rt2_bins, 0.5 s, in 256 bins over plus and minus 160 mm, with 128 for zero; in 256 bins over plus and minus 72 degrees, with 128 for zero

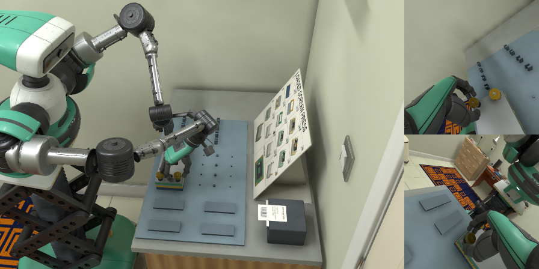R 481 -37 78, -1 0 -100, -93 -36 1, 30, tips 15 25 124, 24 70 126, 6 69 125, -10 40 66, -22 39 60. L 420 152 80, -1 0 -100, 19 -98 0, 30, tips 15 -25 125, 24 -69 126, 7 -69 125, -9 -41 66, -21 -39 59. Base. Camera 680 -966 1080, -9 75 -66, 99 10 -2

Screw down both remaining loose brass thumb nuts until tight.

0 128 128 128 128 127 125 204 128 129 128 128 121 127 128 121 128 128 128 128 128 128 128 128 127 128 128 128 124 239 128 123 128 128 133 128 128 134 128 128 128 128 128 128 128 128 128 128
